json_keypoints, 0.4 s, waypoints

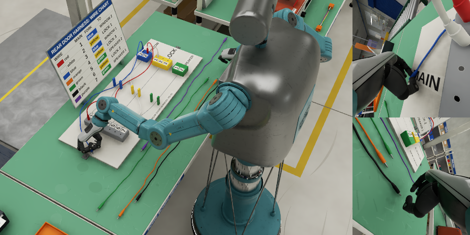R 275 -371 32, 6 -36 -93, 100 5 4, 5, tips 18 32 106, 18 62 108, 7 43 74. L 556 354 10, -23 21 -95, -57 -82 -4, 0, tips 18 -35 106, 19 -56 107, 6 -44 74. Base. Camera -252 1070 1443, 32 -56 -77, -87 -49 -1
{"right": {"points": [268.4, -327.7, 144.1, 262.5, -371.6, 31.9, 287.8, -370.5, 33.0], "thumb": [18.0, 32.1, 106.3], "index": [18.2, 61.8, 108.0], "middle": [6.7, 43.2, 74.0]}, "left": {"points": [584.4, 328.9, 123.6, 550.7, 346.0, 9.3, 562.0, 362.5, 10.1], "thumb": [17.7, -35.1, 105.9], "index": [19.1, -56.0, 107.3], "middle": [6.5, -43.8, 73.6]}, "base": [0.0, 0.0, 0.000]}

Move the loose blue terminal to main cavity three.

{"right": {"points": [268.8, -327.8, 144.1, 263.2, -371.7, 31.9, 287.8, -370.6, 32.9], "thumb": [18.0, 32.2, 106.3], "index": [17.4, 61.4, 107.4], "middle": [6.7, 43.2, 74.2]}, "left": {"points": [586.1, 326.1, 128.0, 551.7, 344.4, 14.1, 563.4, 360.9, 15.0], "thumb": [18.7, -45.3, 100.7], "index": [20.6, -45.9, 102.2], "middle": [6.5, -43.9, 68.5]}, "base": [-0.6, 0.1, 0.000]}
